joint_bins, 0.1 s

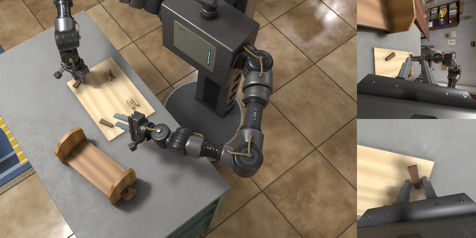R joints 118 50 -129 113 -67 10 -43, 472 -377 20, 0 1 -100, 21 -98 -1, 32. L joints 87 35 -89 109 -17 3 -25, 551 -32 181, 20 -93 -30, -31 -35 88, 30. Torso joints 598. Base. Camera 918 568 1544, -34 -28 -90, -65 76 1

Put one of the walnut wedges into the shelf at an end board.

128 128 128 128 128 128 128 0 128 128 128 128 128 128 128 69 128 128 128 128
